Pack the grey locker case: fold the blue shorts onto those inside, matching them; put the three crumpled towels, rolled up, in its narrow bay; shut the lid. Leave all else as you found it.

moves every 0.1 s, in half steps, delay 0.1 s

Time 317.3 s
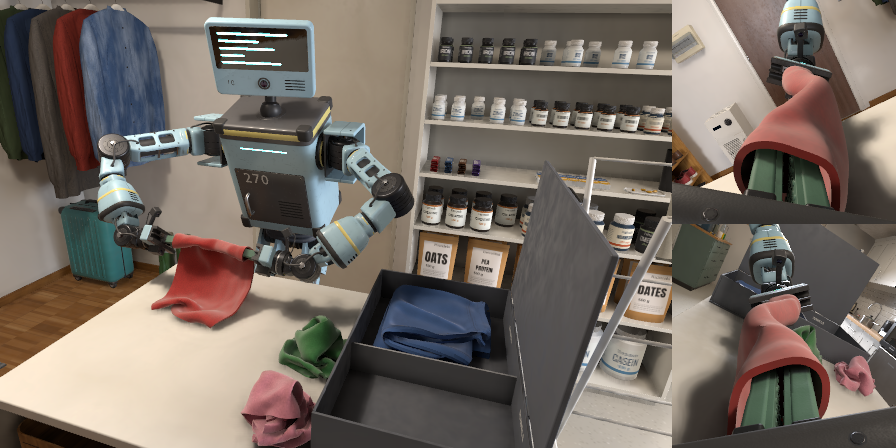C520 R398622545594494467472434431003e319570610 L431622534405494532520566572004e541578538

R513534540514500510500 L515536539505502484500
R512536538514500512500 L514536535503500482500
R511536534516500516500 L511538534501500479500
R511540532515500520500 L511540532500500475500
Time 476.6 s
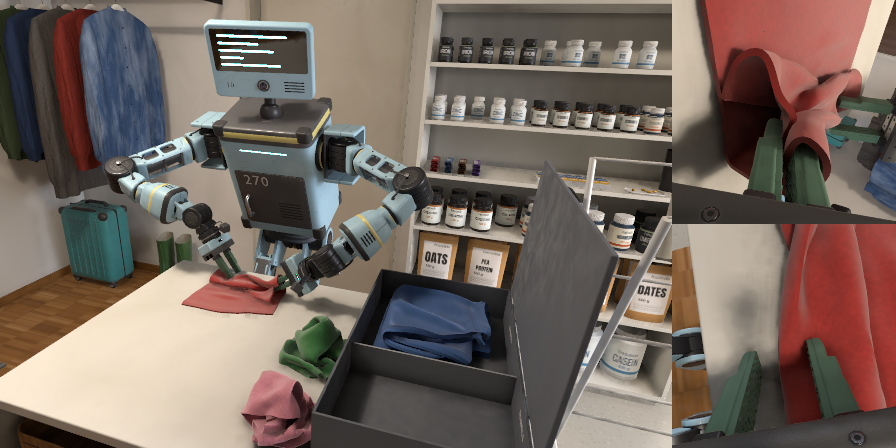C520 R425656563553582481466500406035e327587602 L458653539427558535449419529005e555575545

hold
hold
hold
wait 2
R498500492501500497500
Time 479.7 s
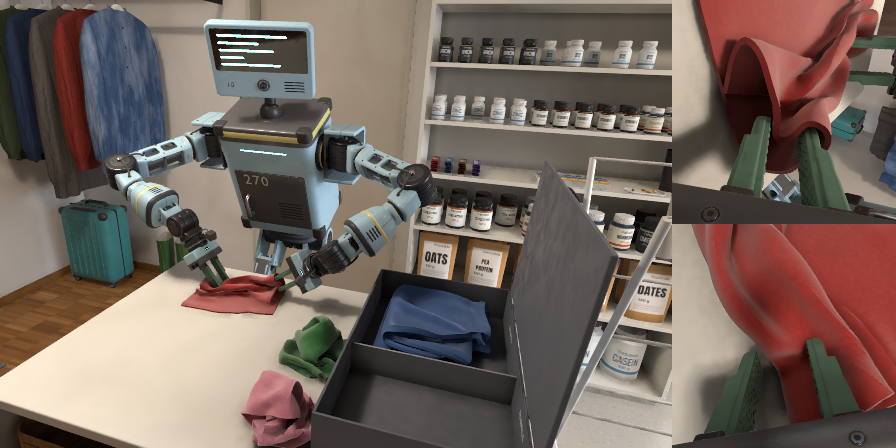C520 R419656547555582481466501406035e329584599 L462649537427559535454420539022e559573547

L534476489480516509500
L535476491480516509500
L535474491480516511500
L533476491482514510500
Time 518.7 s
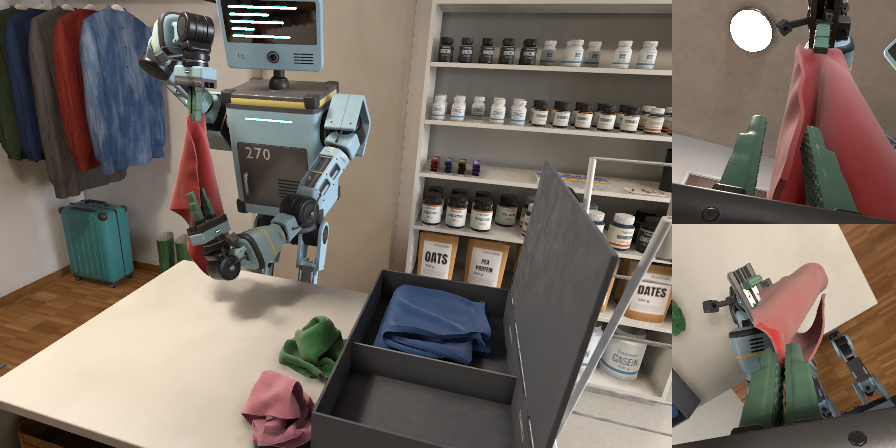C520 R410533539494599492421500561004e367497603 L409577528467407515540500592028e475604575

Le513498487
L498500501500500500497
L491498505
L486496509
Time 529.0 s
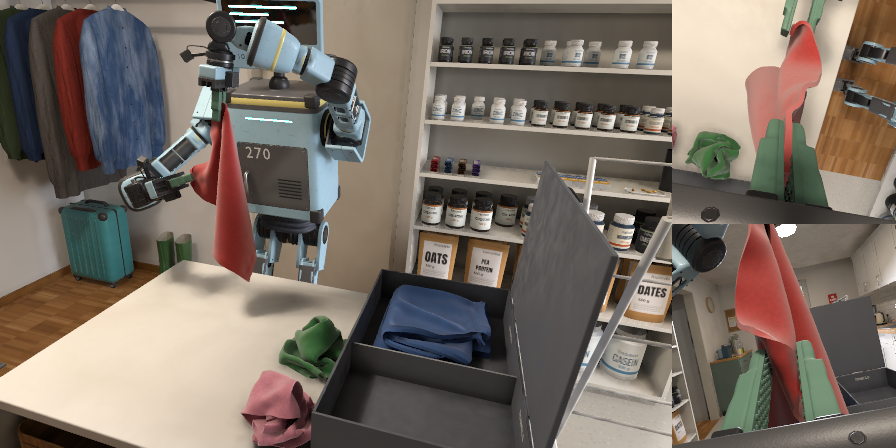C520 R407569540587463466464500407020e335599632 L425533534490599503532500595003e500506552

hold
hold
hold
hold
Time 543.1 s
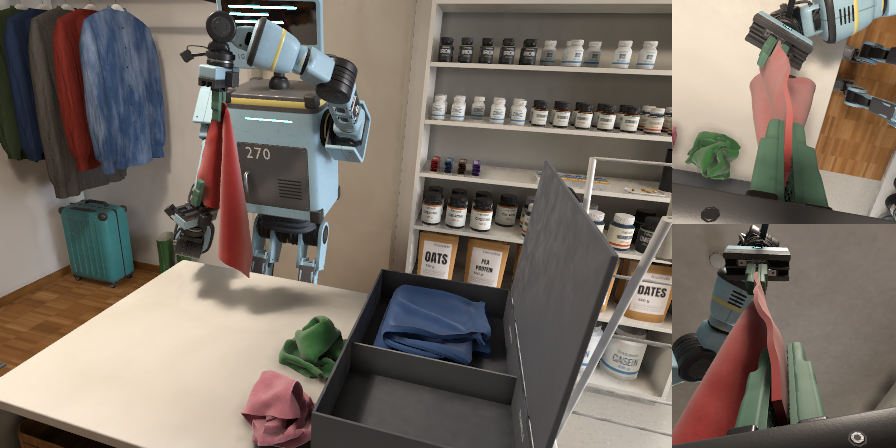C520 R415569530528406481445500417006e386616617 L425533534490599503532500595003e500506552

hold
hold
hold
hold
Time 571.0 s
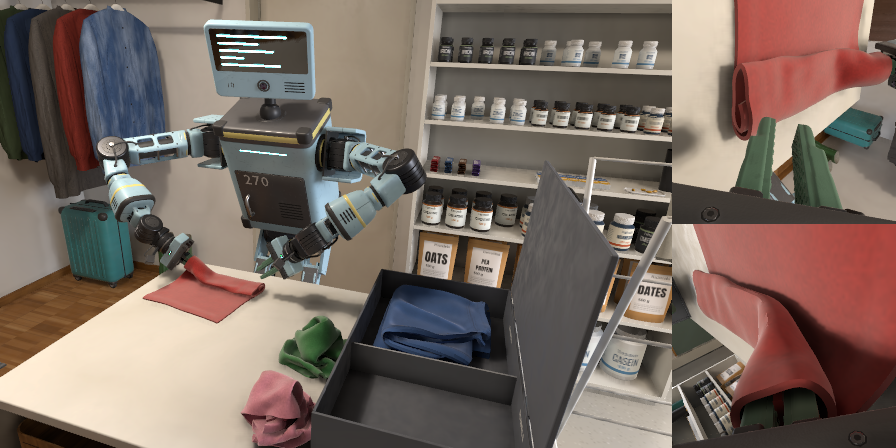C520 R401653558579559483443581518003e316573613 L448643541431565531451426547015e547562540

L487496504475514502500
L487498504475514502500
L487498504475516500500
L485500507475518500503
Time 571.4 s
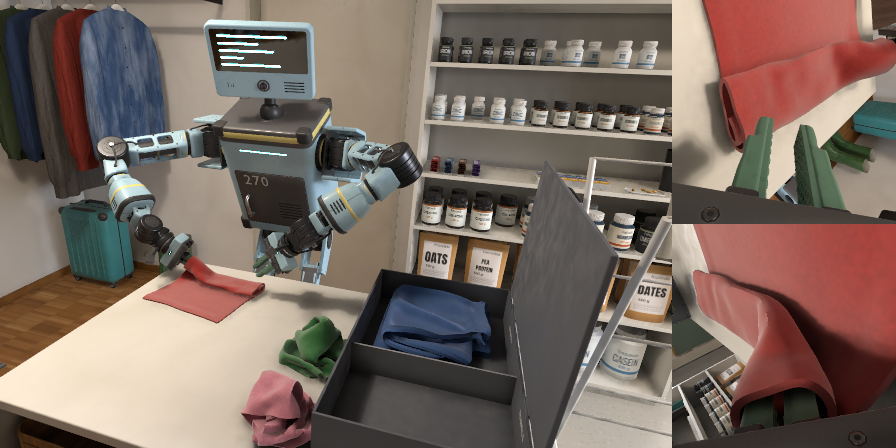C520 R401653558579559483443581518003e316573613 L445642542433570526459436565018e544557538

L485500505475520502500
L487502506478522503500
L487502506480524502500
L487502506480526502500
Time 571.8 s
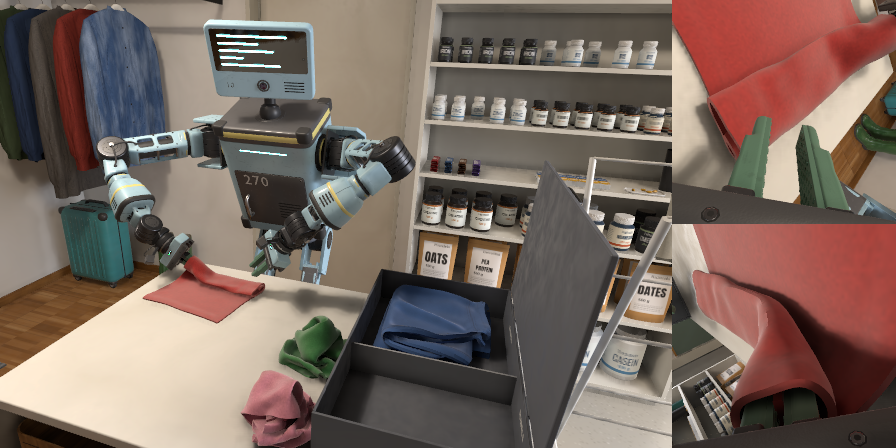C520 R401653558579559483443581518003e316573613 L442642544436573523471449581021e538553537

L485502507480526502500
L487504506480526502503
L487506506480526502500
L490506508480524502500
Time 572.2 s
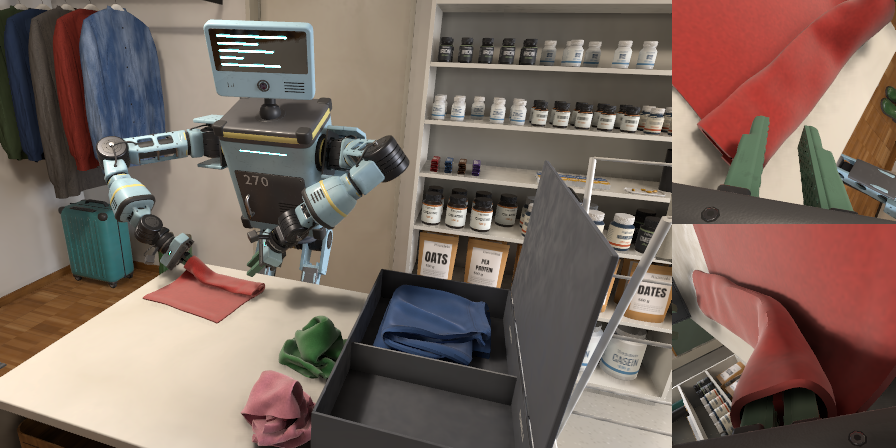C520 R401653558579559483443581518003e316573613 L439643545439575524490462592024e534553535

L489506506480524502500
L489506506482524502500e471488495
L489508506482524502500e471490495
L489508504482522502500e473492496
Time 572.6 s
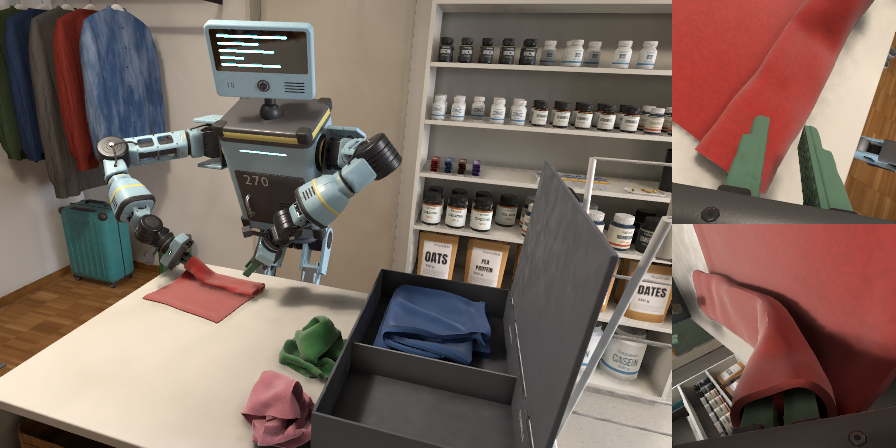C520 R401653558579559483443581518003e316573613 L436644546442578524508476597024e528551534

L489508506482522502500e473492496
L489508506482522502500e472494497
L489512506484520501500
L490508503484518501500
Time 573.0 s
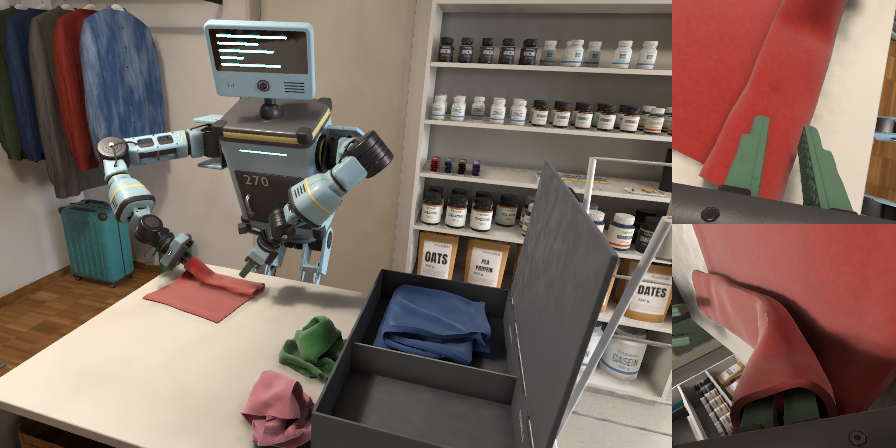C520 R401653558579559483443581518003e317573613 L434646548445580523525490596024e523550533

L490510503485518501500
L489512504488516502500
L489522504492510501500
L490528503
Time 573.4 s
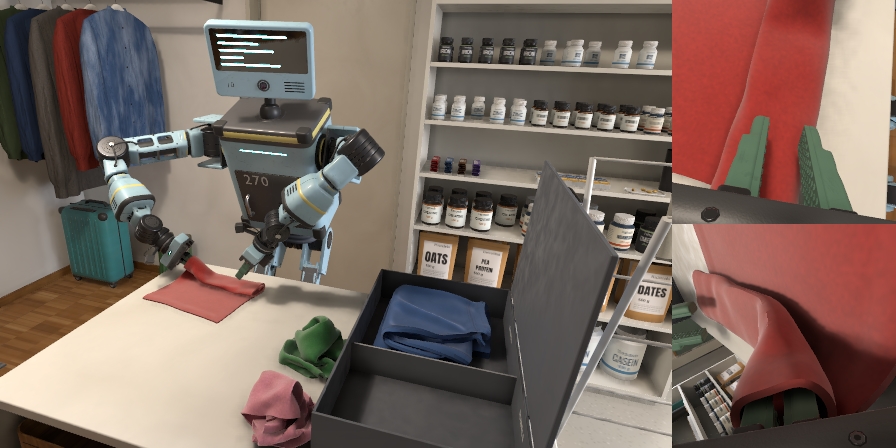C520 R401653558579559483443581518003e317573613 L432649549446582522537500593024e517549533

L494520502
L498506501
hold
hold
hold
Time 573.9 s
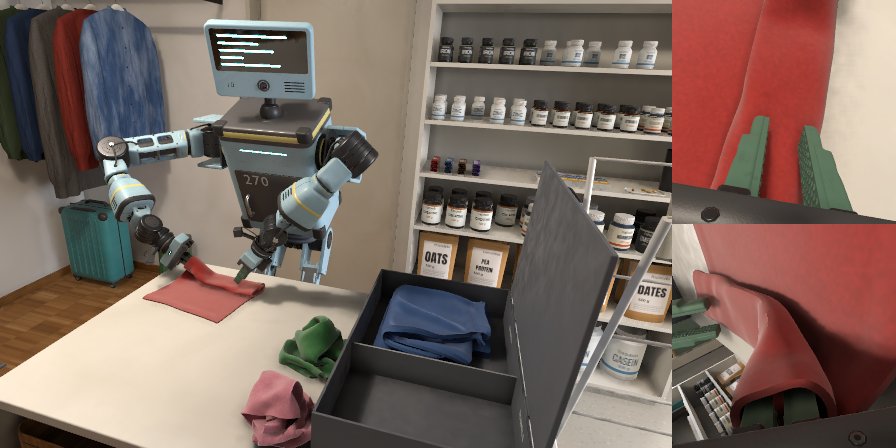C520 R401653558579559483443581518003e317573613 L431652549447582521537500593024e513550532

L500502500
L500506500
L501508497
L499508498
L500508500
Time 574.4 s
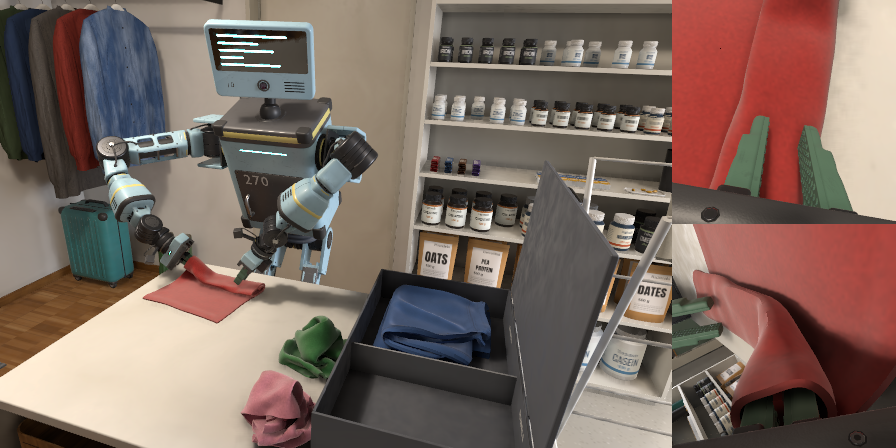C520 R401653558579559483443581518003e317573613 L431653549447582521537500593024e513551532

L501508502
L500508500
L500508500
L500508500
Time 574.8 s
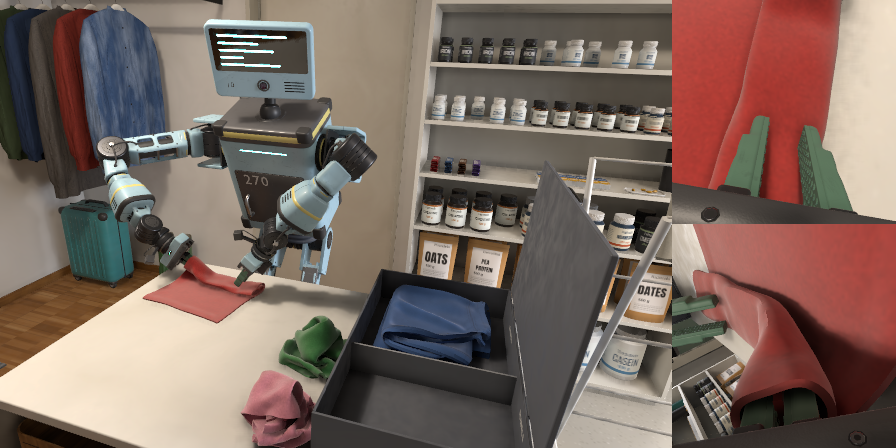C520 R401653558579559483443581518003e317573613 L431655549447582521537500593024e512552532

L500500500
hold
hold
hold
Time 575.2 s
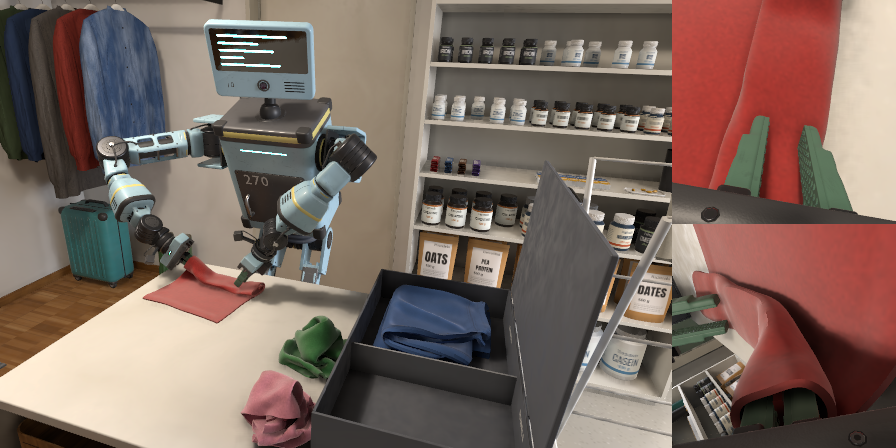C520 R401653558579559483444581518003e317573613 L431655549447582521537500593024e512552532

hold
hold
R500500500500500500510
R500500500500500500506
hold
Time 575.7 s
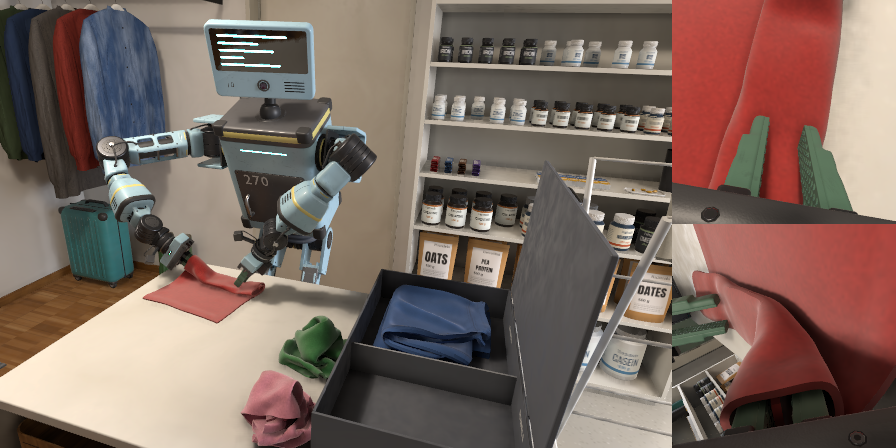C520 R401653558579559483443581518013e317573613 L431655549447582521537500593024e512552532

hold
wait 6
R498498501
R494496502
R490496501
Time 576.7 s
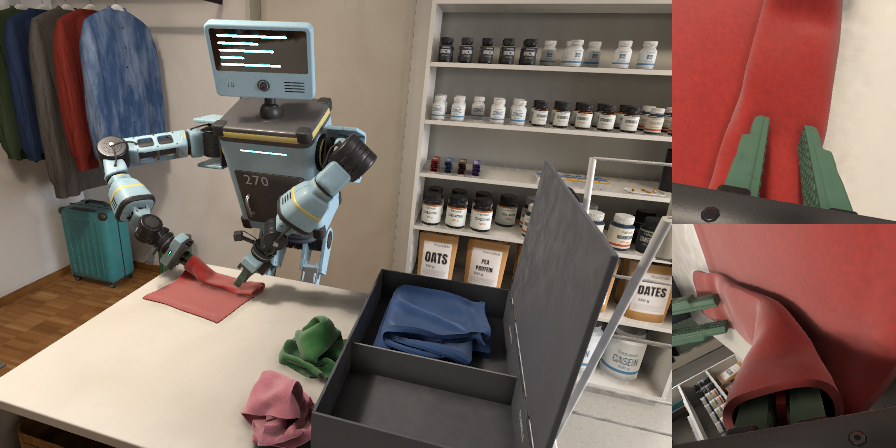C520 R401653559579559483444581518008e316573614 L431655549447582521537500593024e512552532

R488496502
R484492503
R480490504500498500500
R478490505
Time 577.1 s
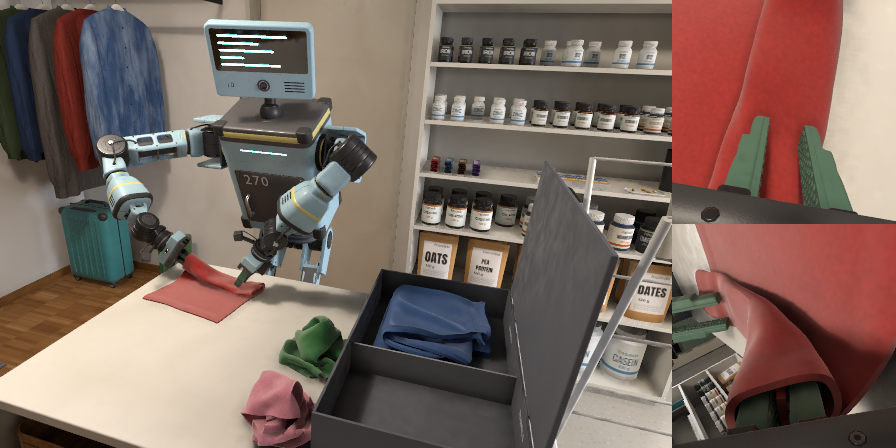C520 R398651559579559483444581518008e315572616 L431655549447582521537500593024e512552532

R478490503
R477488506
R475488506
R475488506
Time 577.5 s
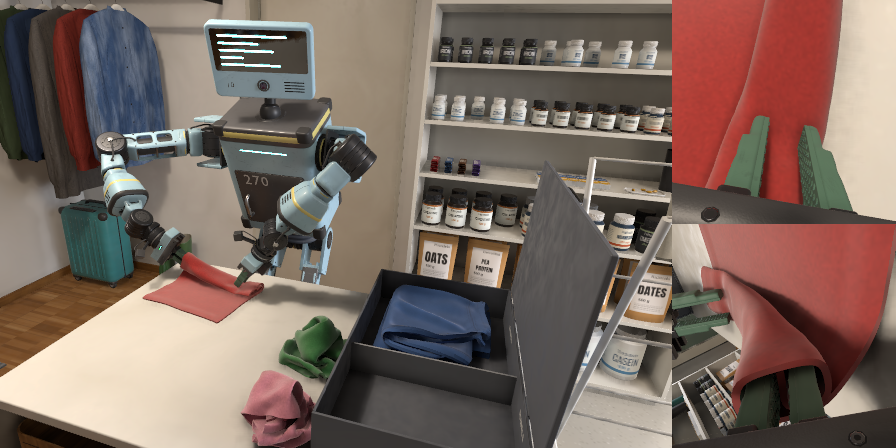C520 R393649560579559484443581517008e313570619 L431655549447582521537500593024e512552532

R476488504
R476488504
R477488506
R477488506
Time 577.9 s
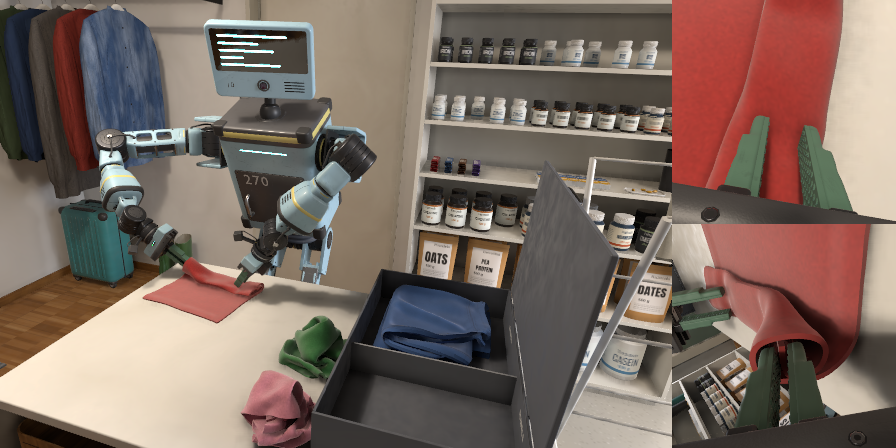C520 R388646561579559484443581517008e312569624 L431655549447582521537500593024e512552532

R484492503
hold
R498500501
hold
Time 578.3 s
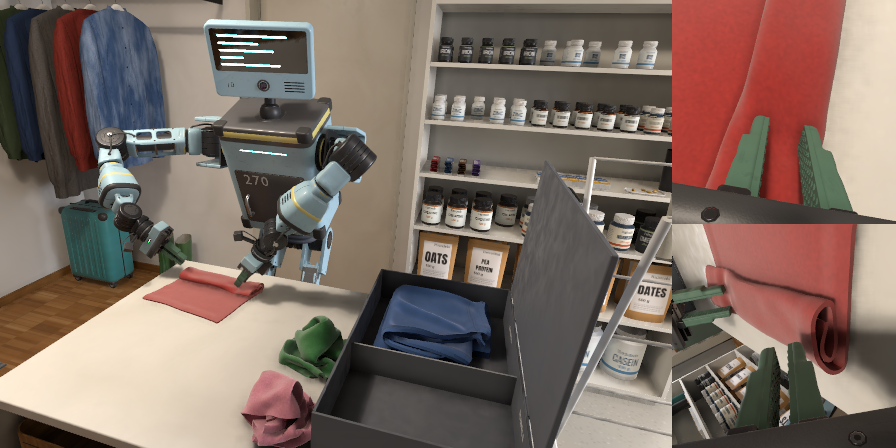C520 R385645562579559484443581517008e310568627 L431655549447582521537500593024e512552532

hold
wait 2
R504498499493496504504 L500494500502500499503
R508494499484490508509 L500488500
R510494499480488511500e499498503 L502484499501500502500
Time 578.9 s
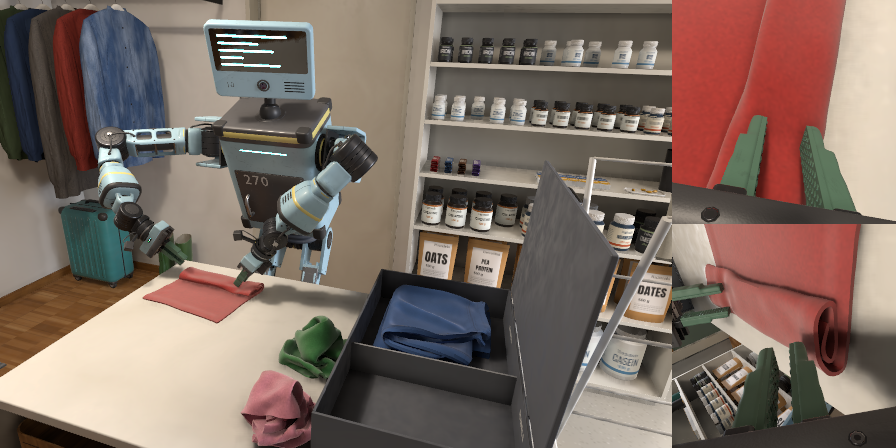C520 R385645562578560483441580513017e310567627 L431654549447582522537499593027e512552532

R510494499480488511506 L502484499
R510494497480488511500 L504484499
R510492497480486511505 L503482497501502502524
R510496499480486511500 L503484497
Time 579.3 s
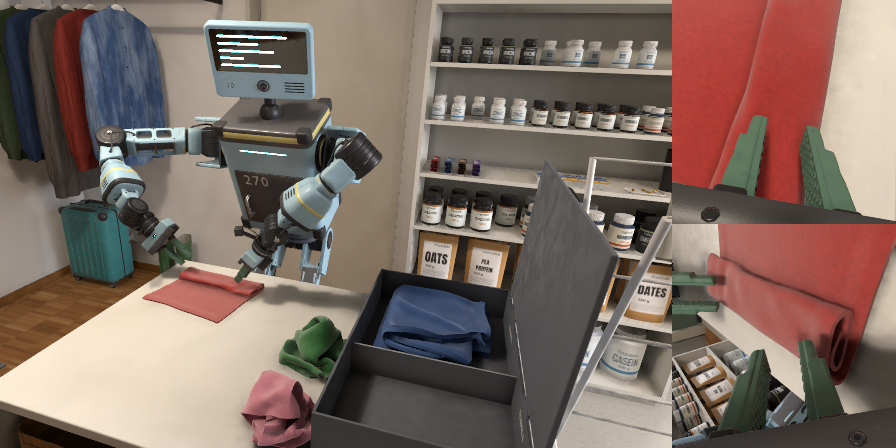C520 R387643561575564481435575495028e310566627 L431650549446581522538500593034e515551532

R510496499481486513507 L505486496500502500540
R510496499479486513500 L505488496500500500540
R512498498477486512506 L505490496502500499531
R514498498477484512500 L503494497
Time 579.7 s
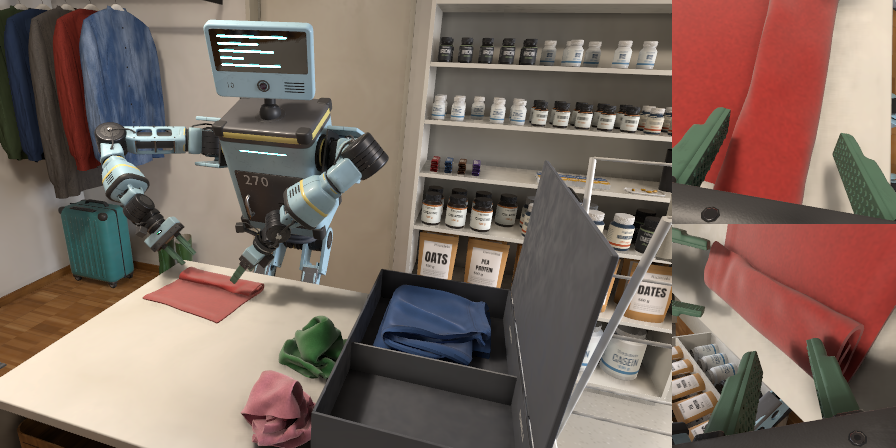C520 R390642561571567479429567476041e311564625 L432648548446581523538500592086e519551532

R512500498477482514508 L501498497500500500500
R512502498477480514500
R512500498478478511508
R513502500480478511500
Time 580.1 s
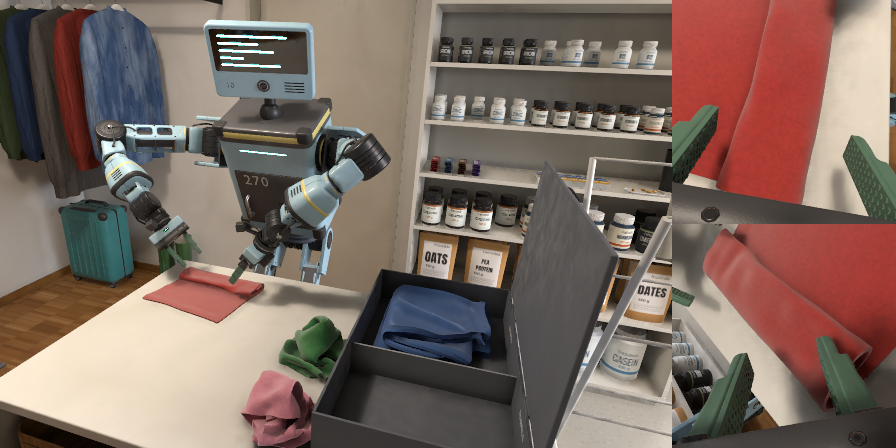C520 R393642561567570477428553455056e312561622 L432647547446581523538499592096e521551532

R512504498480478511508
R514504498478478511500
R514504498478478511507e510484480
R512504498480478511500
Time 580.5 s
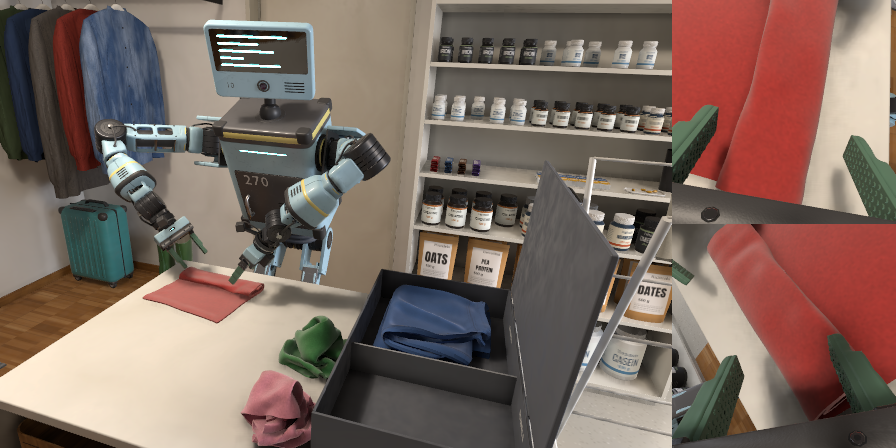C520 R395643560565572477434539436071e314560619 L432647547446581523538499592096e521551532

R512504498482478510507
R511506501482480510500
R510506499482482510506
R510506497482482510500
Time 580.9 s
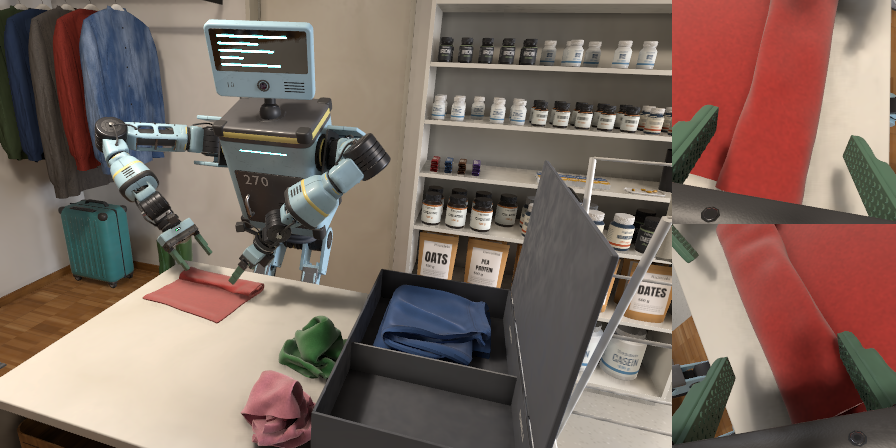C520 R398644560563574476443523421085e316558615 L432647547446581523538499592096e521551532

R510506497482482510505
R510506499484482509500
R510508499486484509506
R510508497485484507500
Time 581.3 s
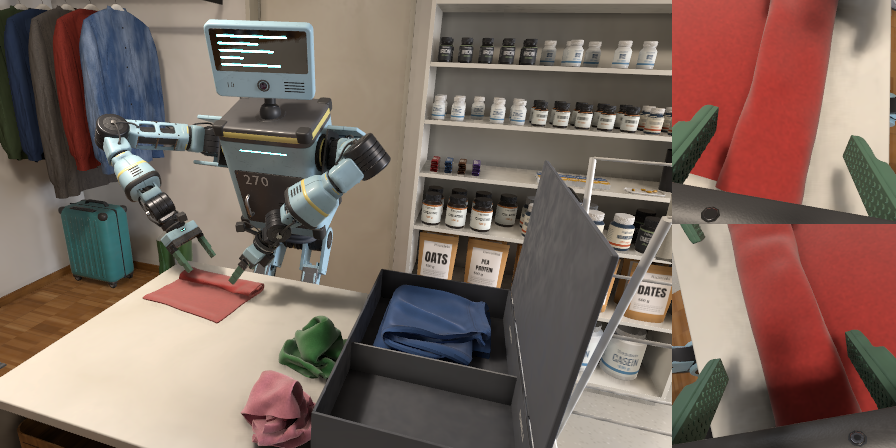C520 R400646560560576476453509412096e319555610 L432647547446581523538499592096e521551532

R510506497485484507500
hold
R502502499
R498502501500500500500
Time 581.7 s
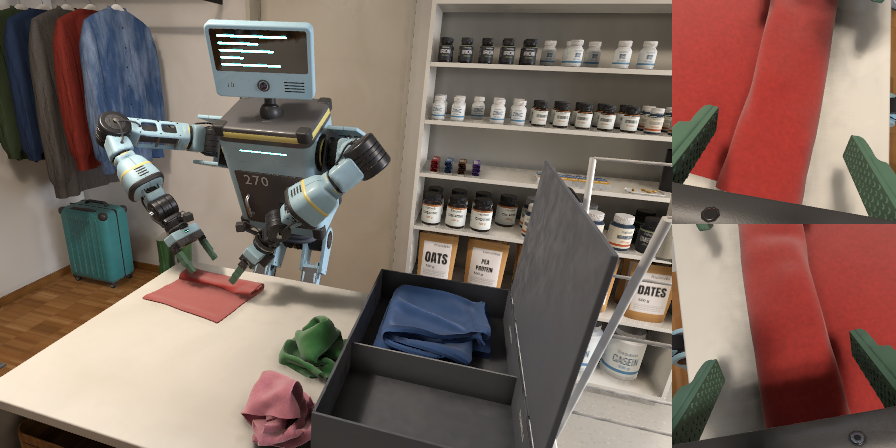C520 R402647559560576475461500408096e322552606 L432647547446581523538499592096e521551532

hold
R500500500
hold
R500502500500500500497 L500504500500500500497
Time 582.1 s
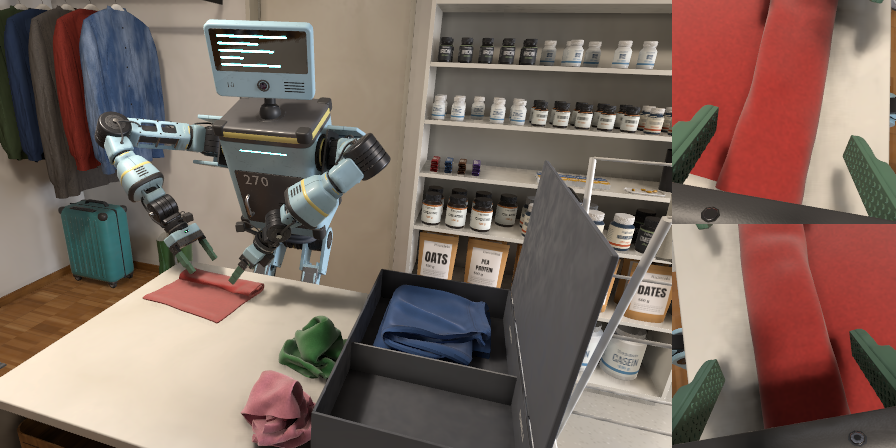C520 R402647559560576475461500408096e322553606 L432647547446581523538499592096e521551532

R499514498 L499516498
R499528496501500502500 L499528496499500503500
R499534496 L499532496
R501530497 L499528498500500500500
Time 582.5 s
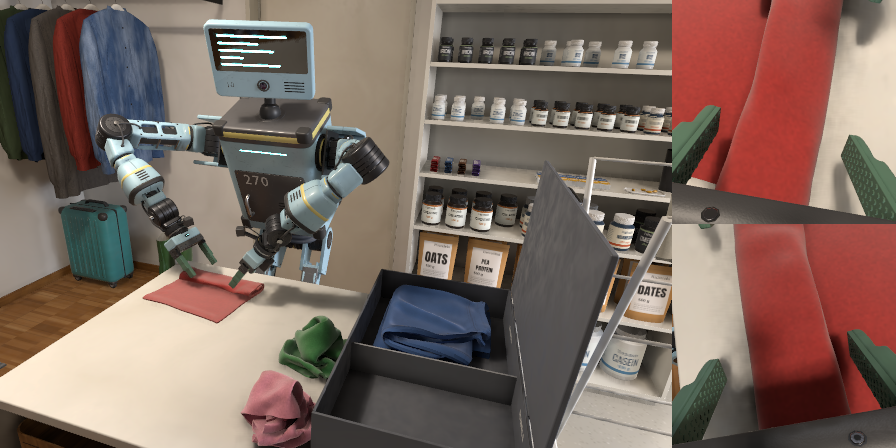C520 R401651559559577475461500408093e323554604 L432651547445581523538500592093e520554532

R500524500 L500524500
R498514501 L498516501
R500508500 L501510502
L500504500
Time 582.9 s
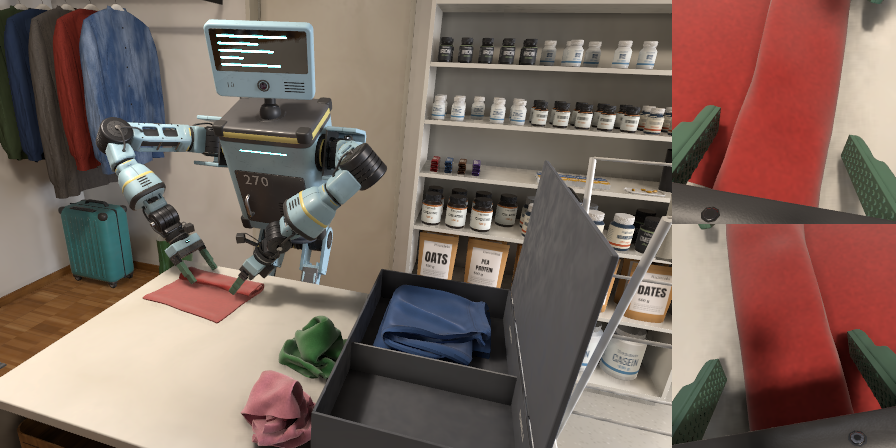C520 R401656559559577475461500408093e325556601 L432656547445581523538500592093e519558531

hold
hold
R498500501
R498502501
R496504501 L499502498
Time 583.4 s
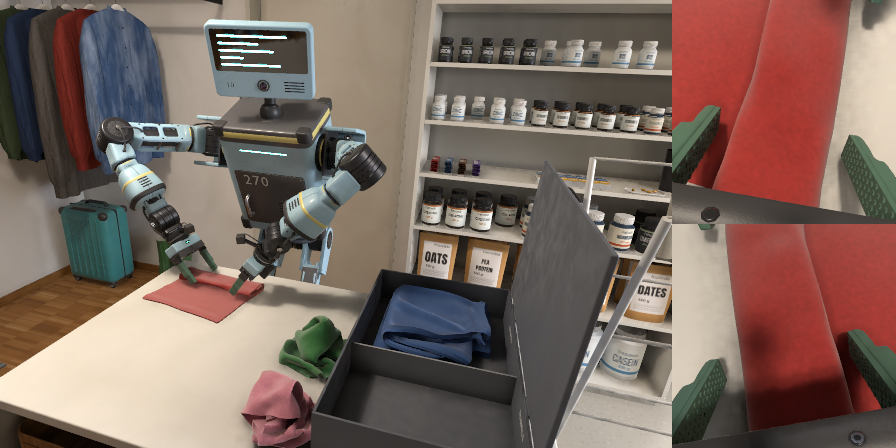C520 R401656559559577475461500408093e326556601 L432656547445581523538500592093e518558531

R497504499 L499504498
R499504498 L500506500
R500504500
R501506502
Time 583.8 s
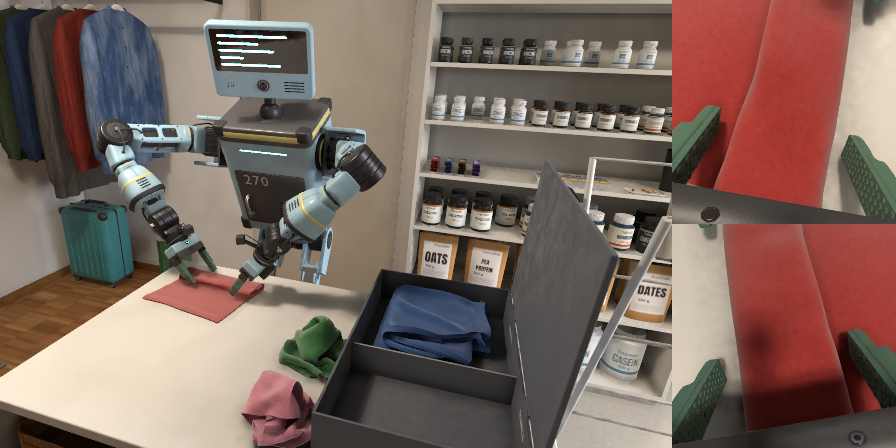C520 R401657559559577475461500408093e325558602 L432657547445581523538500592093e518559531

R500506500
R500506500
R500506500
R500506500
